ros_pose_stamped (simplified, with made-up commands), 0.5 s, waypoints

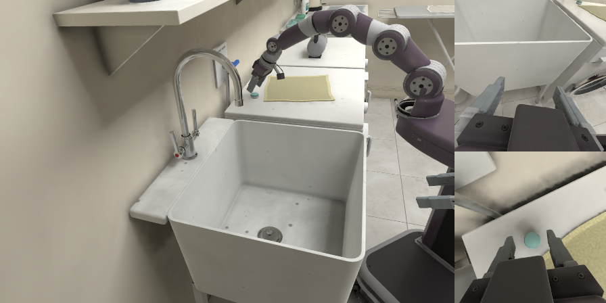R 371 -745 905, 24 -44 -87, -87 -49 1, 62. L 303 59 865, 38 -78 -50, -90 -43 -2, 94. Camera 986 418 1435, -30 -78 -55, -91 41 -8
right_pose: {position: {x: 0.3713, y: -0.7455, z: 0.9048}, orientation: {x: 0.835, y: -0.486, z: 0.220, w: 0.134}}
right_gripper: {position: 0.0619}
left_pose: {position: {x: 0.3034, y: 0.0592, z: 0.8650}, orientation: {x: 0.730, y: -0.465, z: 0.427, w: 0.261}}
left_gripper: {position: 0.0940}

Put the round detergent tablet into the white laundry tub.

right_pose: {position: {x: 0.3710, y: -0.7452, z: 0.8735}, orientation: {x: 0.834, y: -0.486, z: 0.222, w: 0.135}}
left_pose: {position: {x: 0.3034, y: 0.0591, z: 0.8650}, orientation: {x: 0.730, y: -0.465, z: 0.427, w: 0.261}}
